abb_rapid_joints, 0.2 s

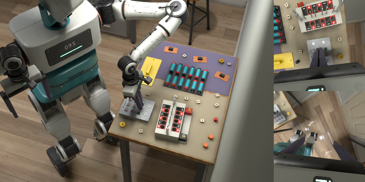R joints 128 63 -83 131 -49 107 -105, 259 -240 293, 0 0 -100, 0 -100 0, 128. L joints 106 41 -117 131 78 -76 125, 366 180 49, 17 11 -98, 57 -82 0, 3. Torso joints 348. Base. Camera 1114 -363 1384, -49 35 -80, 59 80 -2
T_ROB_R: MoveAbsJ [128.1,63.2,-83.5,130.9,-49.0,107.4,-104.8], vmax, fine, tool0;
T_ROB_R: g_MoveTo 128.0;
T_ROB_L: MoveAbsJ [105.6,40.7,-117.4,130.7,77.6,-75.9,125.2], vmax, fine, tool0;
T_ROB_L: g_MoveTo 2.9;
Set_torso [348.2];
Set_base [0.0,0.0,0.0];

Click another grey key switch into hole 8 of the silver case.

T_ROB_L: MoveAbsJ [104.9,40.6,-117.8,130.5,76.7,-75.5,125.4], vmax, fine, tool0;
T_ROB_L: g_MoveTo 0.0;
